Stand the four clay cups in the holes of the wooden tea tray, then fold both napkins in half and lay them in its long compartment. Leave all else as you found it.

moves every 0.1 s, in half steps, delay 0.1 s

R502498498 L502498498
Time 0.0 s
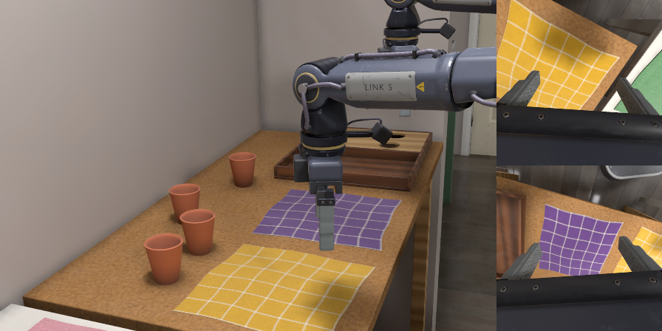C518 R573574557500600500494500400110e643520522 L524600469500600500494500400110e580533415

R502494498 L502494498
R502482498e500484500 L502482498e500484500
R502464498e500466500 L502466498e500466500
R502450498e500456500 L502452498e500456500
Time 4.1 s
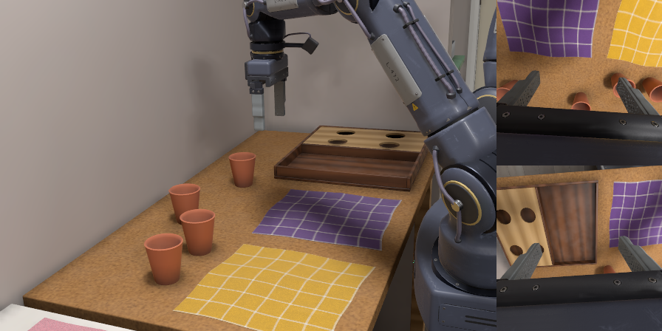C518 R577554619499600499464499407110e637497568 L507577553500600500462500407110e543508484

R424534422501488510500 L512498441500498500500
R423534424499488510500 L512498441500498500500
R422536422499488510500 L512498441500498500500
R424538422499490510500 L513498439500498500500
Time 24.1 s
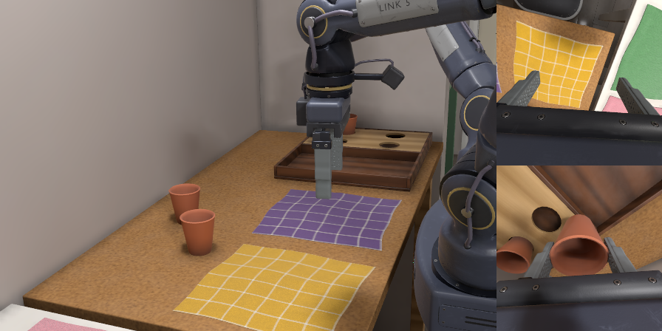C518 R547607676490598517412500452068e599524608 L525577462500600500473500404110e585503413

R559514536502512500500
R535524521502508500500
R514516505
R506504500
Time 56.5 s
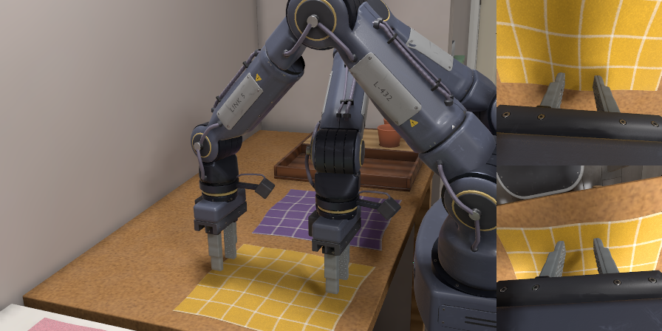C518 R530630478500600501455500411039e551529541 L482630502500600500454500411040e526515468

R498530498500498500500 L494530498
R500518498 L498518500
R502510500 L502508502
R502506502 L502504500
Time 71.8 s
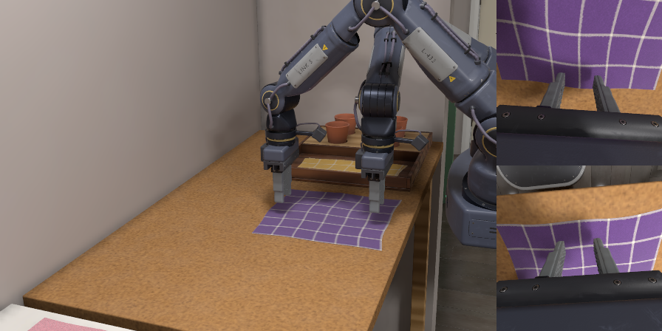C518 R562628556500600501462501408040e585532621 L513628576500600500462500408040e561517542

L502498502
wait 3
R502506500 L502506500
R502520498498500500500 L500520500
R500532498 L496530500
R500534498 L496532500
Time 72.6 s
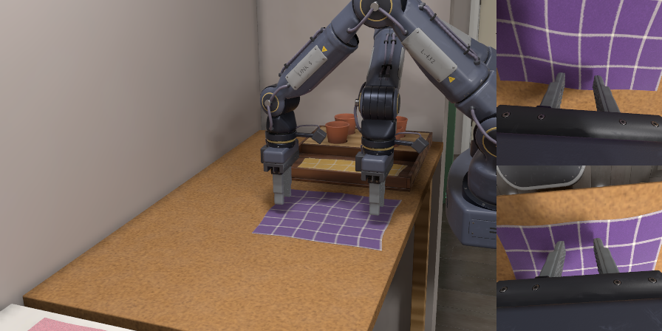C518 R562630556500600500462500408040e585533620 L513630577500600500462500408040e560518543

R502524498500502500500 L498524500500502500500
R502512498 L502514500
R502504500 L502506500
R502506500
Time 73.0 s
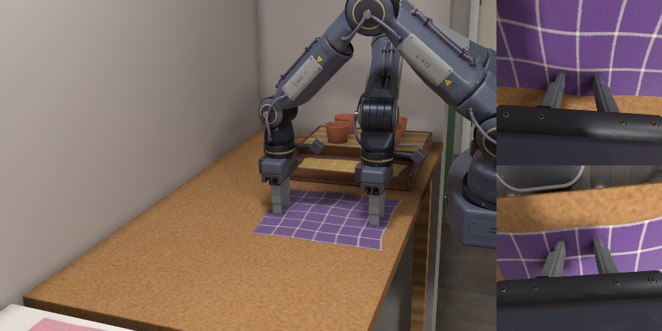C518 R562635555500600500461500408040e583536619 L512635576500600500461500408040e558521544

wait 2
R502504500500500500490 L504504500500500500490
R502502500500500500490 L504504500500500500490
R502502500500500500490 L502502500500500500490
hold
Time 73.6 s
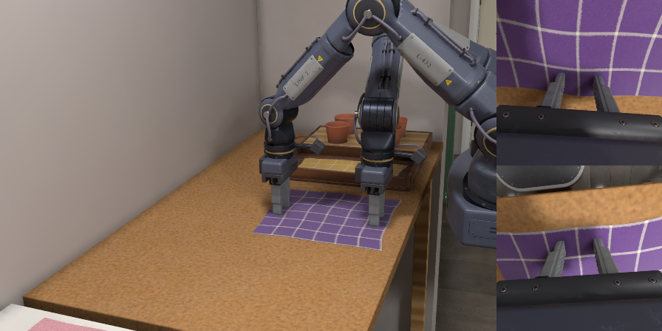C518 R562635555500600500461500408033e583536619 L512635576500600500461500408040e558521544

R502504502500500500490 L504502500500500500490
R502502502500500500490 L504502500500500500490
R502502502500500500490 L504502500500500500490
hold
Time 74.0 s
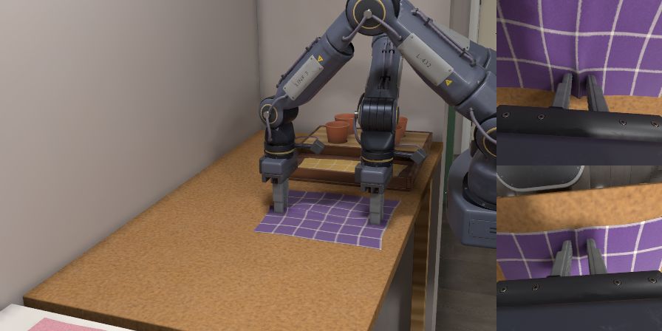C518 R562635555500600500461500408014e583536619 L512635576500600500461500408016e558521544

R502504502 L504504500500500500497
hold
L502502500500500500497
hold
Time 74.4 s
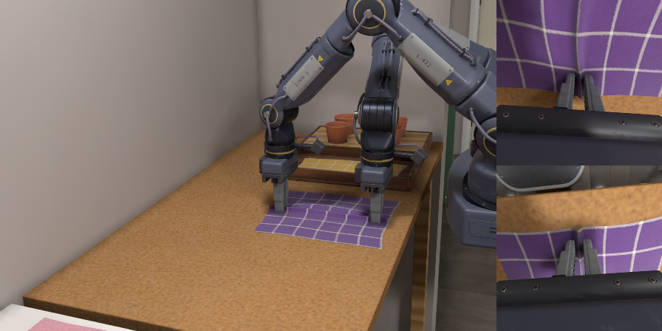C518 R562635555500600500461500408011e583536619 L512635576499600500461500408011e558521544

R502502502
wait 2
R502500502500500500494 L504500500500500500495
R502498500500500500494 L504498500500500500495
R502498500500500500494
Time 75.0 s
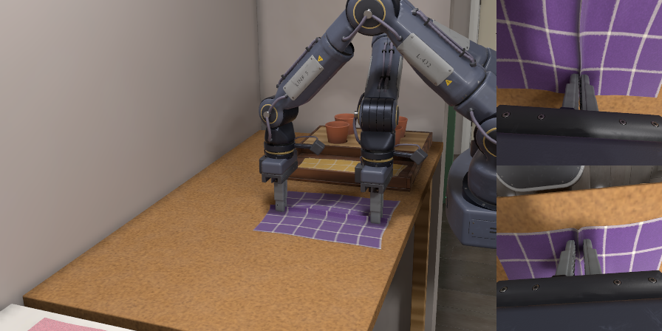C518 R562635555500600500461500408011e583536619 L512635576499600500461500408002e558521544

hold
L502498500
hold
hold
hold
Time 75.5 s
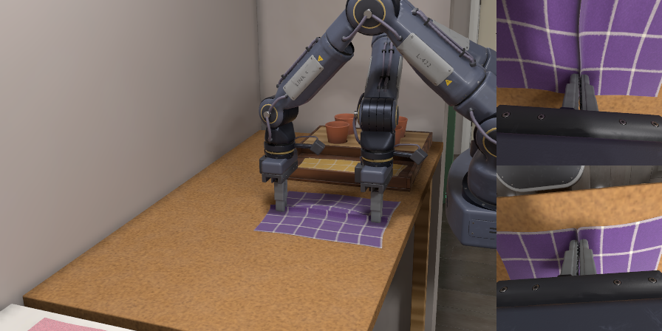C518 R562635555500600500461500408002e583536619 L512635576500600500461500408002e558521544

hold
R502480502 L502480500
R502456502 L502456500
R502428500 L504428502
R502408500 L504408502
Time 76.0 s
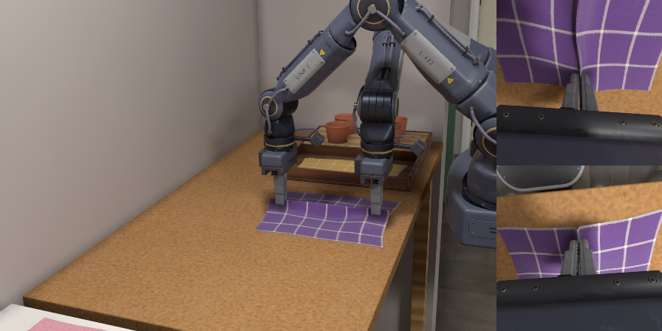C518 R562629555500600500461500408002e585533620 L512629576500600500461500408002e560519543

R502396500e527462520 L504394500
R502392504e529464520 L504390502
R507392521502500500500e534460529 L509390519500500498500
R515398541504500498500e539458537 L517400541502500496500
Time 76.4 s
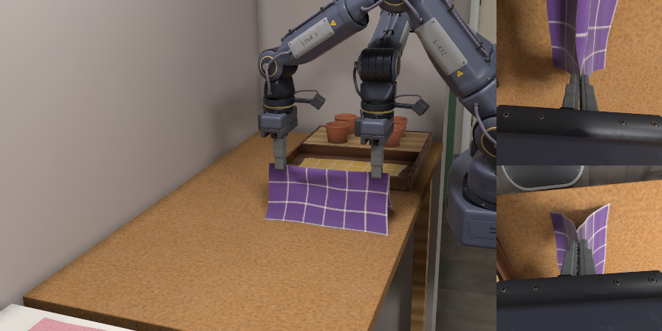C518 R562607556500600500461500408002e591525624 L512607577499600501461500408002e568510538

R525422570506502496500e542460553 L527424570504500496500
R533450593508500497500e547464564 L535450593508500497500
R538474605510500497500e551470568 L538472607508500497500
R540486609510500495500e553474568 L540486609510500497500
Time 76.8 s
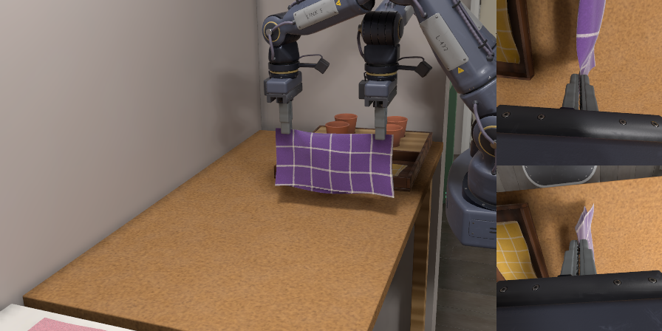C518 R567592572502600504461505408002e600516635 L518592593502600505461505408002e572507540

R542494611510500495500e557476566 L542496611510500495500
R542498611510500495500e560478561 L542498611510500495500
R540500609510500495500e564482553 L540498609510500497500
R540500609510502495500e569482547 L540498609510500497500
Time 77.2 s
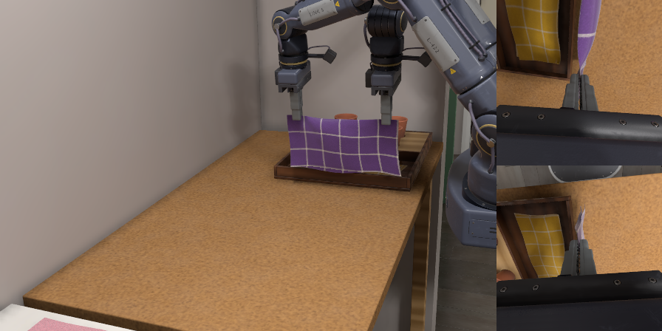C518 R576591595505599511461513409002e613510649 L526591616506599512461513409002e572510551

R540500609512502495500e573482541 L540498609510500495500
R540500611512500497500e576482536 L540498611510500495500
R538498611510500497500 L540500609510500497500
R540498609510500495500 L540498609510500497500
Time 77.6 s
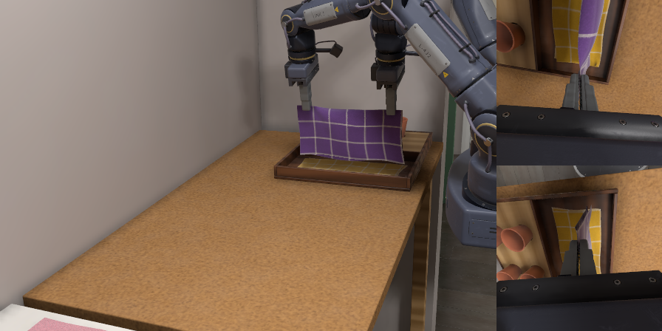C518 R584591619508598519461521410002e629506658 L534591640509598519462521410002e572516563

R537498599510500495500 L537498601510500497500
R533498591510500497500 L533498591510500497500
R527498572508502497500 L527500572508500497500
R518498549506500498500 L518498549506500498500
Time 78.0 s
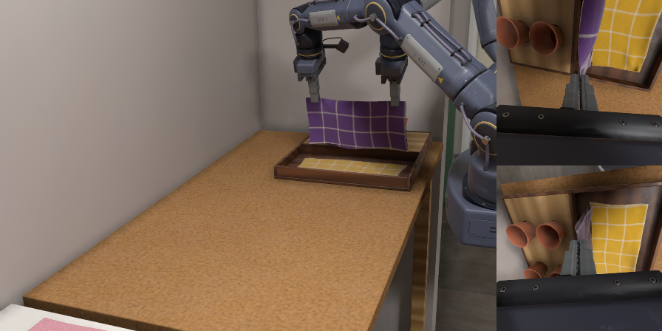C518 R591591640511596525462527412002e646503660 L542591662511596525463527411002e573525577

R508498523504500498500 L510498523
hold
L500498498
R500498498 L500498498502502500500
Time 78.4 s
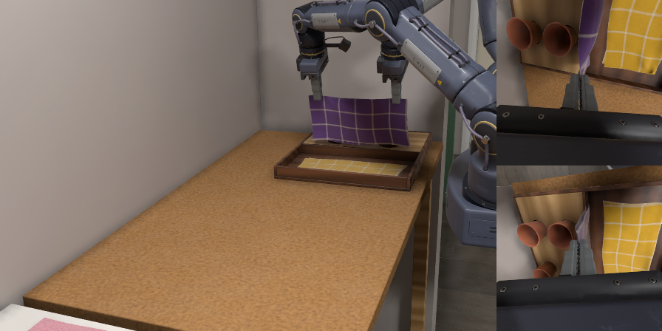C518 R593591645512596527462529412002e650502659 L544591666512596526463529412002e574529582

hold
hold
L500498496
hold
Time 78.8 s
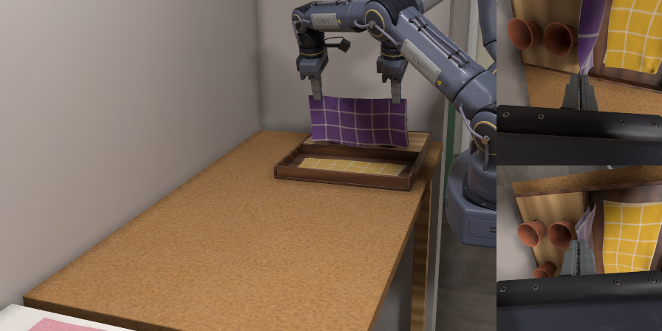C518 R593591645512596527462530412002e650502659 L544591667512596527462529412002e574529582

R500498496 L500498494
R500498494 L499498492
hold
hold
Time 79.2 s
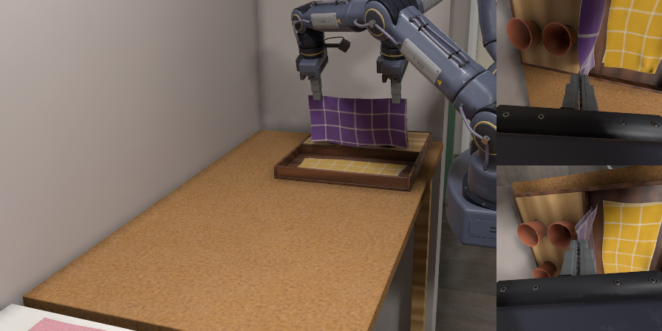C518 R593591645512596527462530412002e650502659 L543591666512596527462529412002e573529581

hold
hold
hold
hold
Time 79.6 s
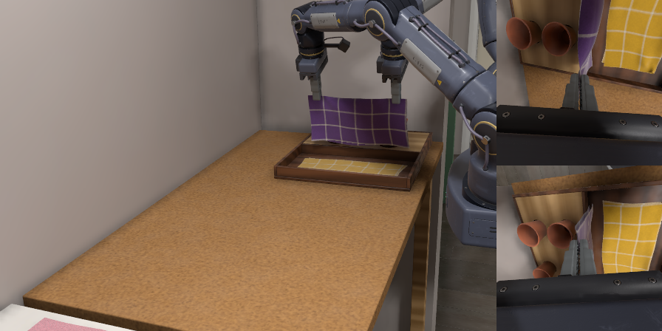C518 R593591645512596527462530412002e650502659 L543591666512596527462529412002e573529581

hold
hold
hold
hold
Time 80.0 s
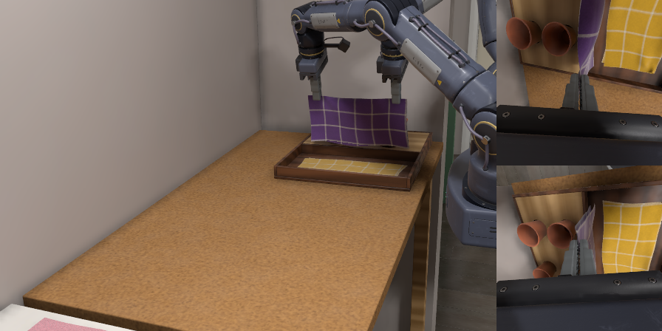C518 R593591645512596527462530412002e650502659 L543591666512596527462529412002e573529581

hold
hold
hold
R500524496 L502524496
R499550492 L500550494
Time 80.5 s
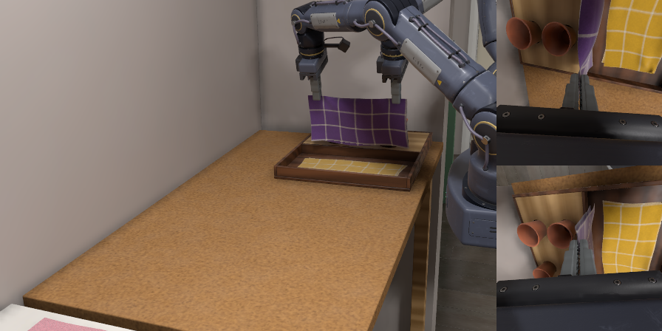C518 R593591645512596527462530412002e650502659 L543591666512596527462529412002e573529581

R495562484 L495564486502498500500
R492562473502500500500e432528523 L490564473
R487558461504500500500 L487554461504500498500
R482554451506500498500 L482550451506500498500
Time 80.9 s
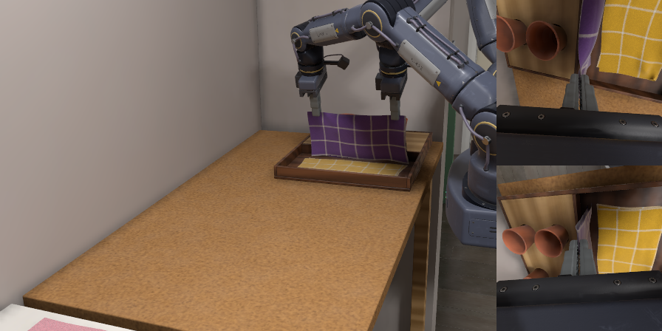C518 R591603642512595528462530413002e639506663 L542603663512595528463530412002e571529579

R478548448 L478546448506500498500
R478548446504498498500 L480548446504500498500
R480544450506500498500 L482544451506500498500
R482542451506500498500 L482542451506500498500
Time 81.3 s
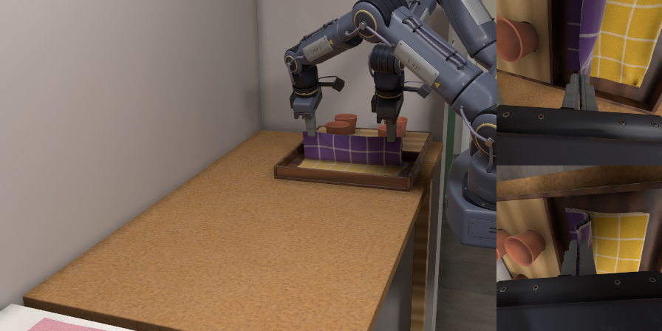C518 R587614632513594531463534414002e620513662 L538614653513594531463534413002e565528572

R483538455506500498500 L481538455506500496500
R485536459506500498500 L483536459506500496500
R485534461506500498500e440538468 L485534459506500496500
R485534461506500496500 L487532461506500498500
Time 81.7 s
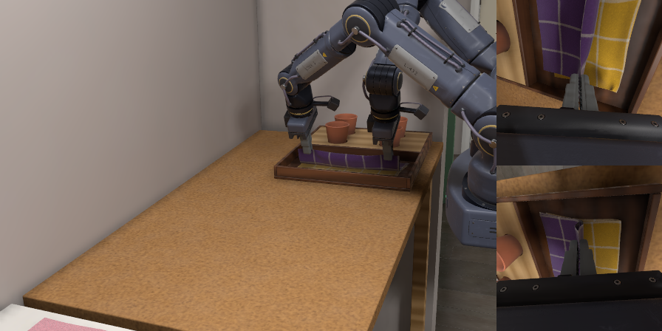C518 R583623622515592536463539416002e604520654 L534623644515592536464539415002e559529565

R485532463506498498500 L487532463506500498500
R488526467504498498514 L486528467504500498514
R493516479 L493516479502500498500
hold
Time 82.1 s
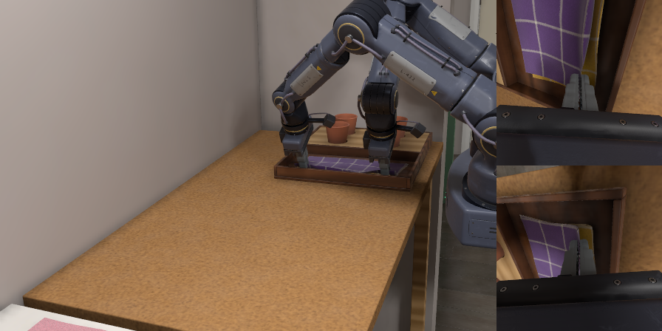C518 R580630615517590540465543417002e594527646 L530630636517590539465543417002e554531558

hold
L502498500
R502498500
hold
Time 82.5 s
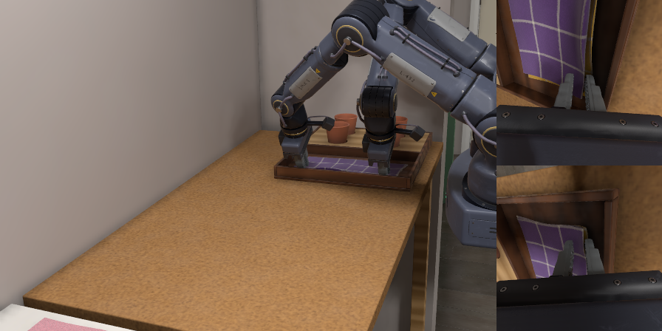C518 R579631614517590540465543417016e593528646 L530631635517590540465543417016e554532558

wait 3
L502498500
R502498500 L504498502
hold
hold
R502500500
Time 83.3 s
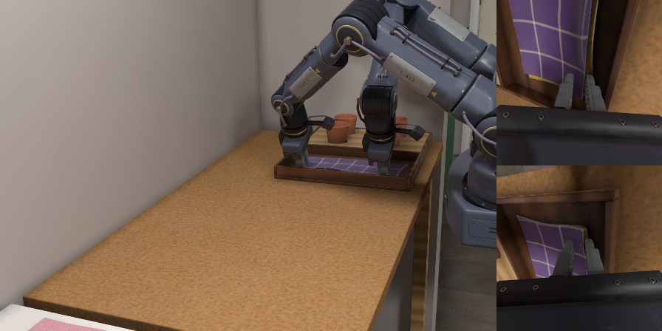C518 R579631614517590540465543417016e593528646 L530631635517590540465543417016e554532558

hold
R500486496 L500486496
R497464490 L497464490
R495444484 L495444484
R492432477498500502500e524474502 L492432477498500502500
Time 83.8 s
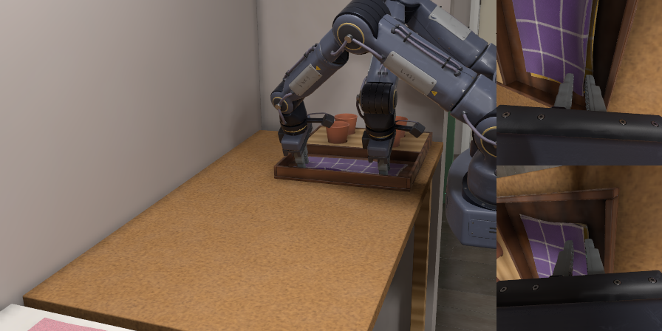C518 R579627613517590540465543417016e594526646 L530627634517590540465543417016e555530556

R487430465490500505500e526476506 L487428465490500505500
R480434450481500509500e525478508 L480432450481500509500
R476444440475500510540 L476442440473500510540
R473450436469500512540 L473450434469500512540
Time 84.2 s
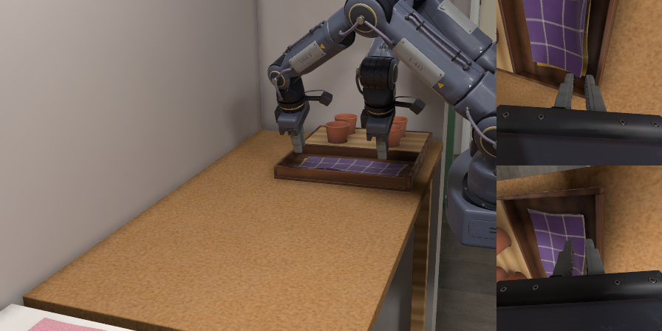C518 R576613606514593533463536414016e600520646 L527613627514593533464536414016e560521552

R473456436467500514540 L473456436467500514540
R474460438469500514540 L474460438469500514540
R478464444473500512540 L478464444473500512540
R483470455479500509540e503502510 L481470455477500510540
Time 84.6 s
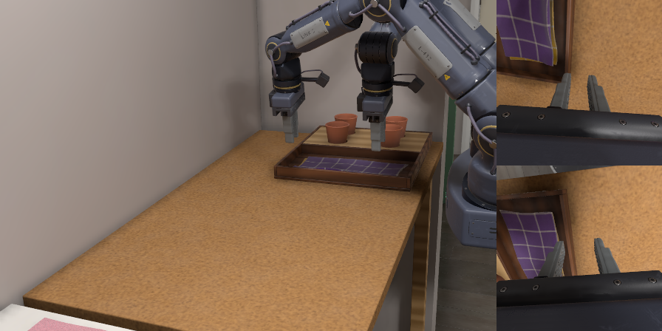C518 R570604592505599511461512409049e604517648 L521604614505599512461513409030e567515553

R490482471486500505540 L488480471485500507540
R497492488494500504532 L495490488492500503540
R500498498 L500498498498500500540
L504500500500500500528
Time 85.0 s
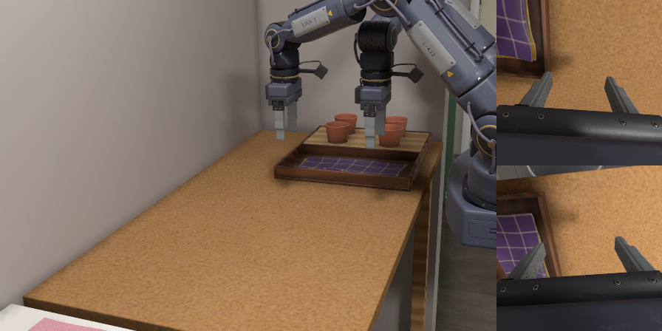C518 R567599586500600500461500408106e605517650 L518599607500600501461500408082e569514553

hold
hold
hold
hold
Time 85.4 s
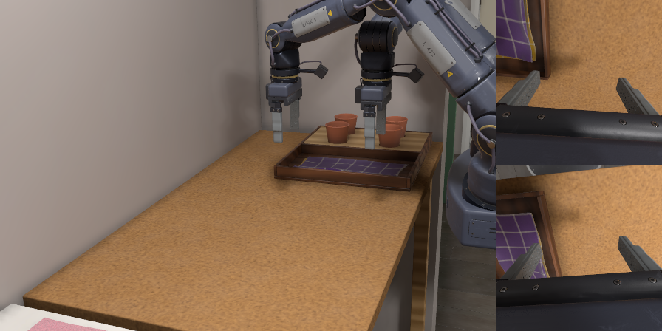C518 R567599586500600500461500408109e605517650 L518599607500600500461500408110e569514553

hold
hold
hold
hold
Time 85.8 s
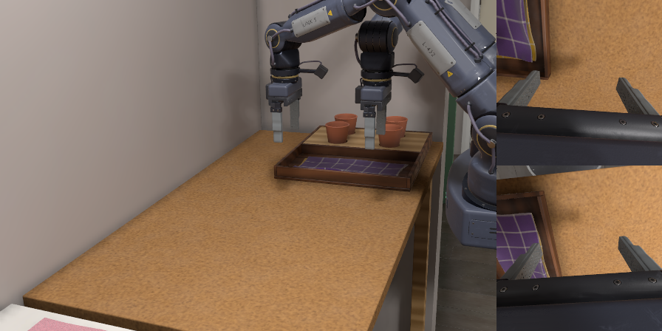C518 R567599586500600501461500408109e605517650 L518599607500600500461500408110e569514553

hold
hold
